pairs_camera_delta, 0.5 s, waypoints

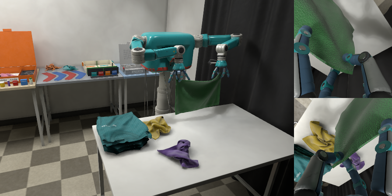R 228 -124 1552, 4 97 24, 37 21 -91, 0, tips 0 -7 120, 85 0 118, 0 6 119, -77 0 121. L 572 -165 1679, 3 97 23, -36 -21 91, 0, tips 0 8 120, 75 0 122, 0 -4 119, -75 0 122. Base. Camera 1615, 3 -92 -39

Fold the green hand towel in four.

R: position x=-3 y=+30 z=+17 thumb thumb_x=+0 thumb_y=+16 thumb_z=-12 index index_x=+0 index_y=+0 index_z=+0 middle middle_x=+0 middle_y=-24 middle_z=-20 ring ring_x=+0 ring_y=+0 ring_z=+0 | L: position x=-3 y=+28 z=+17 thumb thumb_x=+0 thumb_y=-17 thumb_z=-12 index index_x=+1 index_y=+0 index_z=+0 middle middle_x=+0 middle_y=+24 middle_z=-20 ring ring_x=+0 ring_y=+0 ring_z=+0
